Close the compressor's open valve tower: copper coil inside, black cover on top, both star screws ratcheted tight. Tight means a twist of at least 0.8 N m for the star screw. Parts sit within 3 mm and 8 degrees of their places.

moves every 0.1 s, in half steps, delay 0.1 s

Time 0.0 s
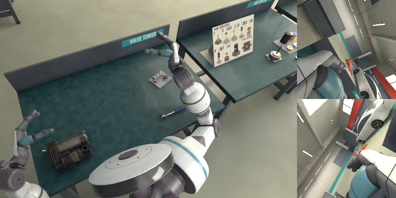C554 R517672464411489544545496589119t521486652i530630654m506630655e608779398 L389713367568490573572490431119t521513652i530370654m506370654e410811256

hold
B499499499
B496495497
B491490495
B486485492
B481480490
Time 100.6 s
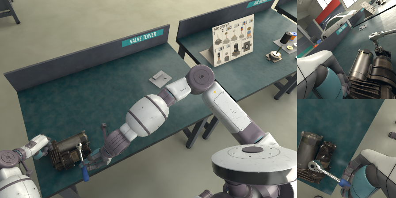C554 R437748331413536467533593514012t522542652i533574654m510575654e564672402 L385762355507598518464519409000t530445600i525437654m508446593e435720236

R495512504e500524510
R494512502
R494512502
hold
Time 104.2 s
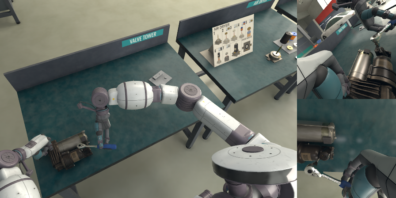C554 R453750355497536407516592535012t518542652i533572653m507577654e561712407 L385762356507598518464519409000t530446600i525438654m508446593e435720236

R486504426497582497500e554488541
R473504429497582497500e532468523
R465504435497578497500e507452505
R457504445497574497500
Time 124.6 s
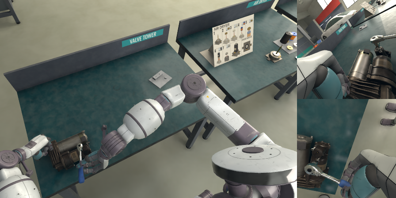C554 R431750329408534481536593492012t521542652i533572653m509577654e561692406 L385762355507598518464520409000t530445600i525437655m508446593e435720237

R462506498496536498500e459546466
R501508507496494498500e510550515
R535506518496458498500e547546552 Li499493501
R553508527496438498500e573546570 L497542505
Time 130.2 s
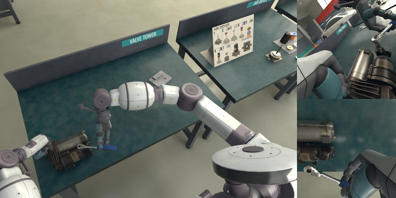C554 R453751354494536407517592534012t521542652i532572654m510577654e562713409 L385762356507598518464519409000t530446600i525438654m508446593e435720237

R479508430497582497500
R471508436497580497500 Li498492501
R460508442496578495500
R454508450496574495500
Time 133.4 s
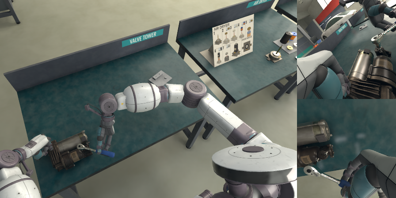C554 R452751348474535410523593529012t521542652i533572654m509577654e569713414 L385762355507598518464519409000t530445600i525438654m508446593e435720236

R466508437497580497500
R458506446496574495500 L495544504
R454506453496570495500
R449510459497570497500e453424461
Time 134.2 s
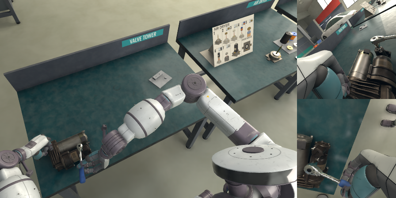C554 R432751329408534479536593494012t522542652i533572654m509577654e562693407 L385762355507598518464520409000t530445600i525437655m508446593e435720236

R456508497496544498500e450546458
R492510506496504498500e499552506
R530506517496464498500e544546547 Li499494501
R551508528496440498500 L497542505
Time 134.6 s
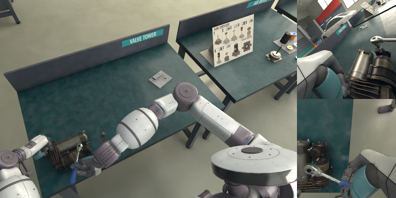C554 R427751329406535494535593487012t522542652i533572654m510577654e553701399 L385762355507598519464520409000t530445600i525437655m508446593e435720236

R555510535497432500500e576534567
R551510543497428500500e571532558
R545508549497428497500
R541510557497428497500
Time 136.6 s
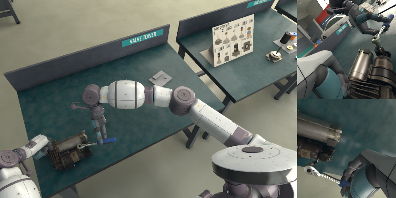C554 R452751363524535410505593537012t521542652i533572654m509577654e551708398 L385762355507598518464519409000t530445600i525437654m508446593e435720236

R507510448500562497500
R501508438497574497500e585498570
R491506430497580497500
R480506428497582497500
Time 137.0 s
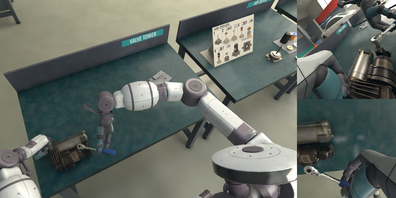C554 R452751350481535408521593531012t521542652i533572654m509577654e567708413 L385762355507598518464519409000t530445600i525437654m508446593e435720236

R470508432497582497500
R463508442497576497500 L494544502
R455506451496572495500
R450506458496568495500e463412461 Li499493501
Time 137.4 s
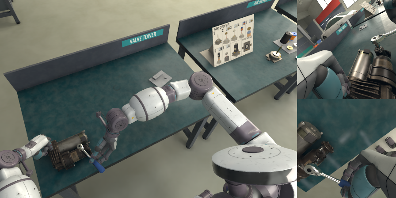C554 R445751337434535433534593515012t521542652i533572654m509577654e573700417 L385762355507598518464520409000t530445600i525437655m508446593e435720236

R448508465497566497500
R446508472497564497500e444426438
R444510479497562497500e439478441 Le500506503
R443510484497560497500e437520451 L495544504
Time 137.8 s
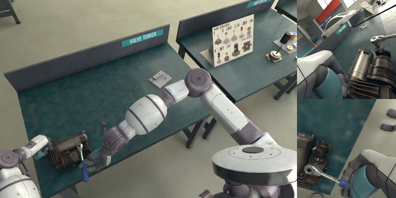C554 R434751330411534471537593497012t522542652i533572654m509577654e564682406 L385762355507598518464520409000t530445600i525437655m508446593e435720237

R443510490497558497500e438546453 Le500504500
R458508499496540498500e457562473
R496508508496498498500e502584522
R532508517496462498500e545592561
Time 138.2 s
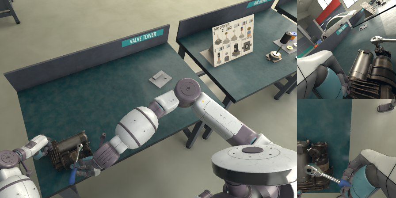C554 R426751328406535500534593485012t522542652i533572654m509577654e552689397 L385762355507598519464520409000t530445600i525437655m508446593e435720236

R550508526496442498500 Li499494501
R552510535497432500500 L497542505i499494501
R550510542497430500500e573546561
R545508551496430498500e562544547
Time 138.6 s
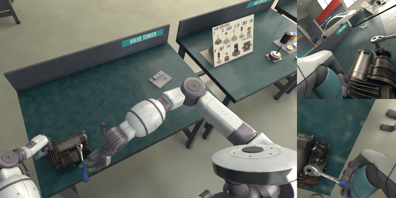C554 R437751331415535461538593501012t522542652i533572654m509577654e563703409 L385762355507598518464520409000t530445600i525437654m508446593e435720236

R538508556497430497500e544548531
R532510561497428497500e527552517
R526510569497424497500e508546504
R518510576497422500500e483532488
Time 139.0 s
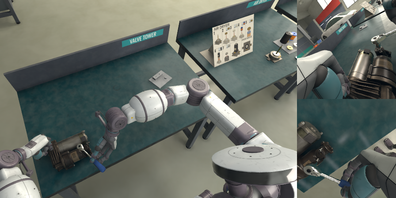C554 R448751340446536424533592520012t521542652i533572654m509577654e573712417 L385762355507598518464519409000t530445600i525437654m508446593e435720236

R508512579499420498500e462514472
R496510581499420498500
R485510580497422497500
R478508567499432496500e404470418
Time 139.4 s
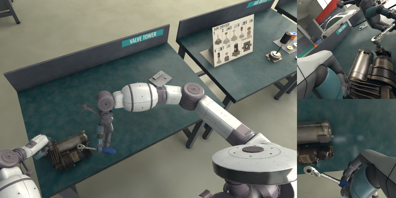C554 R453751355497535407516593535012t521542652i533572654m509577654e566716411 L385762356507598518464519409000t530445600i525438654m508446593e435720236

R480508545500452497500e423468431
R489506506500494497500e487488487 Li499492501
R501510473500534497500e547512544
R505510449499562498500e584516574
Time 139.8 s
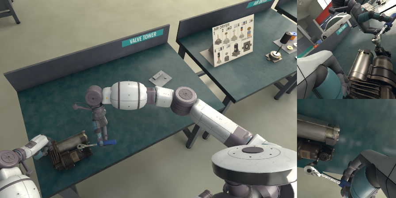C554 R453751360516535408509592537012t521542652i533572654m509577654e554712401 L385762355507598518464520409000t530445600i525437654m508446593e435719236

R499508436499576498500
R489506429497582497500
R479506430497582497500
R468508436497580497500
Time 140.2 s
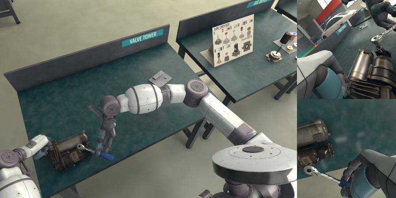C554 R451751346466535413526593527012t521542652i533572654m509577654e571714415 L385762355507598518464519409000t530446600i525437654m508446593e435720236

R462508444497576497500
R455508451497572497500
R449508457497570497500e463428471
R442508464496570495500e446418453
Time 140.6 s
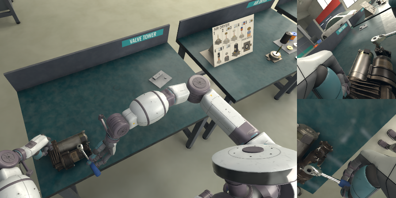C554 R442751334425534443536593509012t522542652i533572654m509577654e572705416 L385762355507598518464519409000t530446600i525437654m508446593e435720236

R440508471496568495500e439440444
R438510478497568497500e431496441
R439510488497564497500e433532444 L495544504
R444510494497556497500e437526443
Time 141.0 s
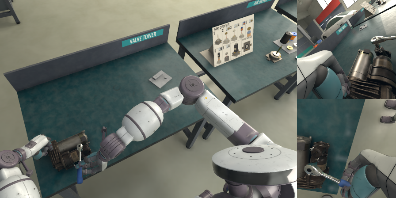C554 R430751329407534485536593491012t522542652i533572654m509577654e559694405 L385762355507598518464520409000t530445600i525437654m508446593e435719236

R478506505496520498500e480510482
R517510512497478500500 L495542504
R546508524497448500500
R552508532496436498500
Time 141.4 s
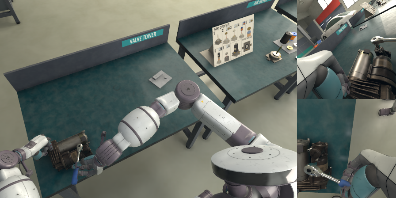C554 R429751329407535489536593490012t522542652i533572654m509577654e555698401 L385762355507598518464520409000t530445600i525437655m508446593e435720236

R550508539496432498500
R546510547497430497500e567540554
R542510554497430497500e553540539
R534508557496432498500e536548525
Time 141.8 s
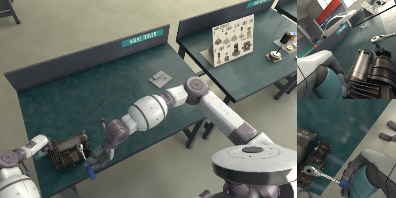C554 R442751334424535446537593508012t521542652i533572654m509577654e568706413 L385762355507598518464520409000t530445600i525437654m508446593e435720236

R529510564496430498500
R523510572499424498500
R515512578499420498500
R503512580499420498500
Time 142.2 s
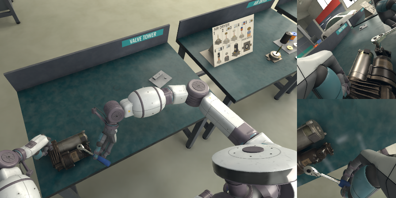C554 R451751345462536415528592526012t521542652i533572654m509577654e573715417 L385762355507598518464519409000t530445600i525437654m508446593e435720236

R492510582497420497500
R481508572499426496500e408472425
R477508560500436497500t514543479i498485494m498475487e406462417 Li498493501
Re448480449
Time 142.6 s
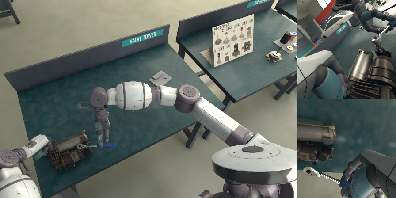C554 R453751360514535407510593536012t521542652i533572654m509577654e559714406 L385762356507598518464519409000t530445600i525438654m508446593e435720236

R495508491500512497500
R504510461500548497500m493474485e566514562 Li498492501
R502508442499570498500e588510576
R495506431499578498500
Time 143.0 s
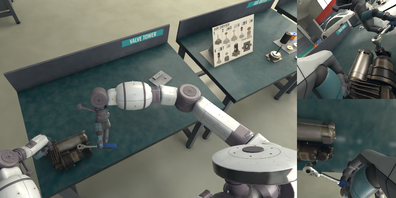C554 R453751356501536407515592535012t521542652i535572654m511576654e560713406 L385762356507598518464519409000t530445600i525438654m508446593e435720237

R486506429497582497500t515543478m498475487
R477508431497582497500
R469508437497578497500m500477488
R462506444496574495500m503478489
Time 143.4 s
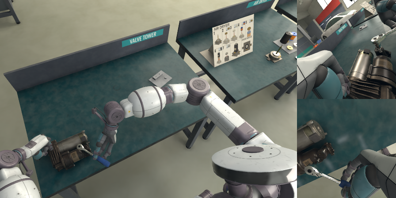C554 R448751341449535422530593521012t520542652i534572654m504577654e573712417 L385762355507598518464519409000t530445600i525437654m508446593e435720236

R455508451496570495500
R447508461496568495500m498476487e458424465
R443510469497568497500e447420451
R440508474497568497500e433458441
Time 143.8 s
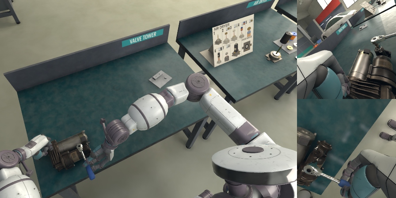C554 R438751332417534456537593503012t521542652i535572654m505577654e568699413 L385762355507598518464519409000t530445600i525437654m508446593e435720236

R440510477496566495500m505480490e428516440
R440512484496562495500e430552443
R454510494495548497500e449554457
R489510506496508498500t512543479m503477489e494546499
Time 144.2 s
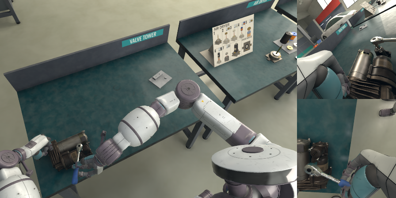C554 R427751328406535497535593487013t523542652i535572654m505577654e554697401 L385762355507598518464520409000t530445600i525437654m508446593e435720236

R527508517496468498500m501476488e540536542
R548508528496444498500e566536565 L497540505i499494501
R553508537496434498500t511542479i496484493m499475486e577534569
R553510542496430498500m502476488e572532560
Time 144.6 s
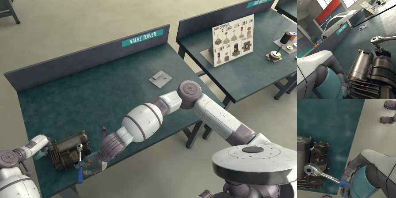C554 R433751330410535474537593496013t522542652i535572654m504577654e559704406 L385762355507598518464519409000t530445600i525437654m508446593e435719236

R546510550497430500500 L497542503
R540510558497428500500m498475486
R535510565497426497500m500476487
R527508571497424497500
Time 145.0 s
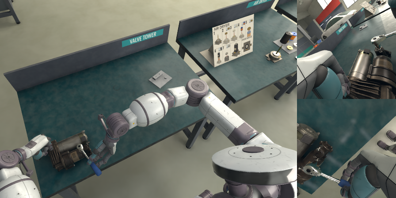C554 R445751337435535433535593515012t522542652i535572653m512577654e572712416 L385762355507598518464519409000t530445600i525437654m508446593e435719236

R518510576499422498500m494475486
R508512579499420498500
R498508577499422498500m499475487
R491510572499424496500t513543479m507479490e422474440
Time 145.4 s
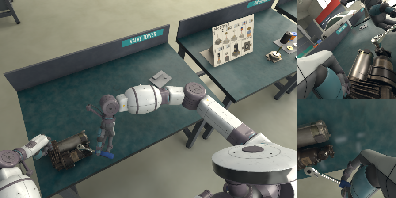C554 R452751351481535408521593532012t520540652i534571653m500576653e570718414 L385762356507598518464519409000t530445600i525438654m508446593e435719236

R484510565499432496500e413448429
R476506553499444496500t513543479m496476487e414438420
R481504534500464497500e439456439
Re474480472
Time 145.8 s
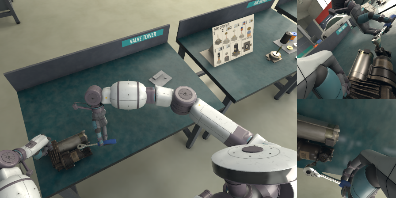C554 R452752363524535409506593537012t520542652i534572653m509577654e553710400 L385762356507598518464519409000t530445600i525438654m508446593e435720236

hold
R495506504
hold
R501506489500516497500
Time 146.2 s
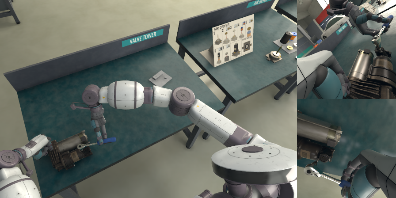C554 R452751363526535410505593537012t520542652i534572653m508577654e550708397 L385762356507598518464519409000t530445600i525438654m508446593e435720236

R506506469500538497500
R509508454499558498500
R505508439499572498500
R496506429497580497500e577488559
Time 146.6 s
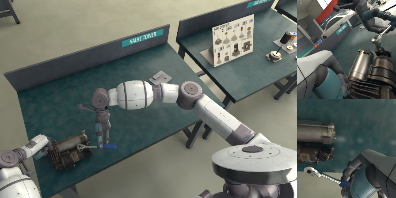C554 R453752355497535407515593535012t520542652i534572653m508577654e561709408 L385762356507598518464519409000t530445600i525438654m508446593e435720236

R484504427497582497500
R475504432497580497500
R466506440497576497500
R458508446497572497500
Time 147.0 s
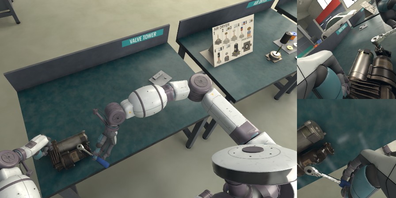C554 R448751340445535424531593520012t520542652i534572653m508577654e574704417 L385762355507598518464520409000t530445600i525437654m508446593e435720236

R454508453497570497500e465412464
R450506461496566495500e451404447
R448504468496562495500e445422439
R446508475497562497500e438468440
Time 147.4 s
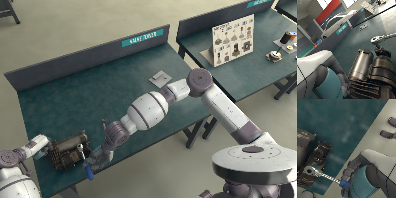C554 R438751332416534459537593501012t520542652i534572653m508577654e568686410 L385762355507598518464519409000t530445600i525437654m508446593e435719236

R444508482497560497500e436512447
R443508487497558497500e437540451 L495542504e501510502
R454508494496546498500e451556465
R487506503496508498500e495578512
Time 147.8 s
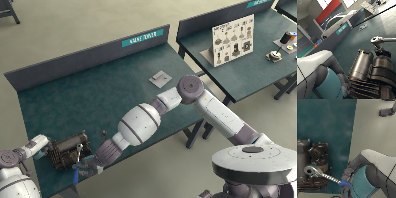C554 R427751329406535497535593487012t520542652i534572653m508577654e555685398 L385762355507598518464520409000t530445600i525437654m508446593e435720236

R526506513496468498500e538594556
R549508522497444500500t514542479i496483493e566582575
R554508531497434500500
R552508538496430498500e571548561
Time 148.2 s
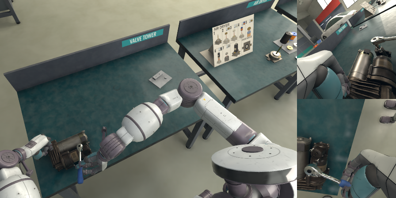C554 R433751330410535475537593495012t520542652i534572653m508577654e559700405 L385762356507598518464519409000t530445600i525438654m508446593e435720236

R548508546496428498500e565544550
R540508552496428498500e550546536
R535508559496428498500
R529508564497426497500
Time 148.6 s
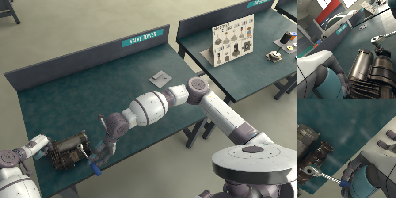C554 R445751337434535434535593514012t520542652i534572653m508577654e572709416 L385762355507598518464519409000t530445600i525437654m508446593e435720236

R521510570499422498500
R512508578497418497500
R501508580497418497500
R489510579497420497500
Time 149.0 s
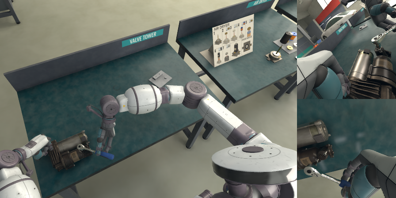C554 R452751351481536409522592532012t520542652i534572653m508577654e570716414 L385762355507598518464519409000t530445600i525437654m508446593e435720236

R482508566497430497500e408470423
R479508551499446498500e419464427
R490504516500484497500
R504508479500526497500
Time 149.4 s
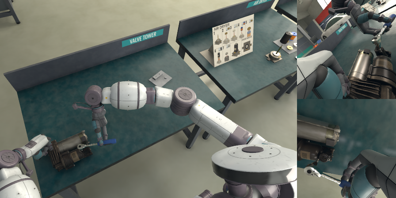C554 R452751362522535409506593537012t520542652i533572653m508577654e553712400 L385762355507598518464519409000t530445600i525437654m508446593e435720236

R508508452500558497500
R503508438499574498500
R494504430497580497500
R483506429497582497500
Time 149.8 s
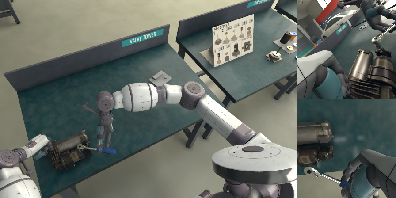C554 R452752351482536408521593532012t520542652i533572653m508577654e566714412 L385762356507598518464519409000t530446600i525438654m508446593e435720236

R471506430497582497500e531468522 Li499492501
R466506440497576497500e507450505
R458506449496570495500e481442487
R453506456496568495500
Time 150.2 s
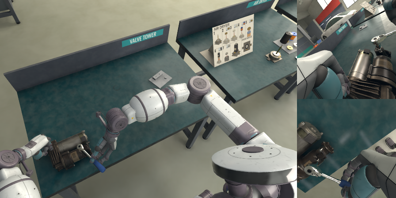C554 R445751337435535433534593515012t520542652i533572653m508577654e573708417 L385762355507598518464519409000t530445600i525437654m508446593e435720236

R447508461497568497500
R442508467497568497500
R440510474497566497500e436480444
R439510483497564497500e436532447
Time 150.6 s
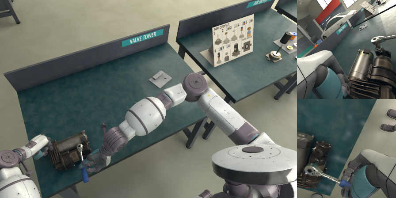C554 R434751330411534472537593497012t520542652i533572653m508577654e564694409 L385762355507598518464519409000t530445600i525437655m508446593e435720236

R443508490496560498500e437542445 L495544504
R467506498496532498500e468550474
R506506508496490498500e514554520
R538508518496456498500e554546557 L497542505
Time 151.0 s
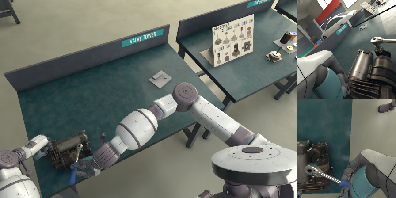C554 R426752329406535499535593486012t521542652i534572653m508577654e552700398 L385762355507598519464520409000t530445600i525437655m508446593e435720236

R554508528496436498500e575540570 Li499494501
R554508538496428498500e577530566
R551508543496428498500e572536557
R545506551496428498500e558546543
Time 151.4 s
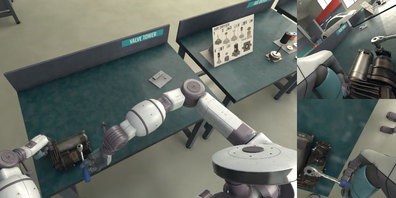C554 R438751332416535458538593503012t520542652i534572653m508577654e564707410 L385762355507598518464520409000t530445600i525437654m508446593e435720236

R540510558496426498500
R532508564497424497500
R524508571497422497500
R514508577497420497500
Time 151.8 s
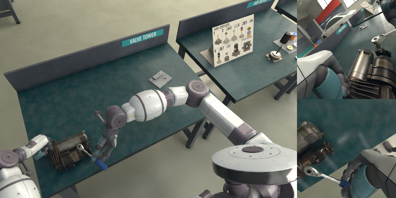C554 R449751342450536421531592522012t520542652i533572653m508577654e573716416 L385762355507598518464519409000t530445600i525437654m508446593e435720236

R504510577497422497500
R494508575497424497500
R485510570499428498500e418468435
R480508561499438498500e414460426
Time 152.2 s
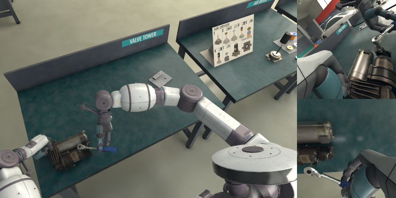C554 R453752356501535406515592535012t520542652i533572653m508577654e564718410 L385762356507598518464519409000t530445600i525438654m508446593e435720236

R484508537499462498500 Li498493501
R494508499500502497500
R506508469500540497500
R505506447500566497500
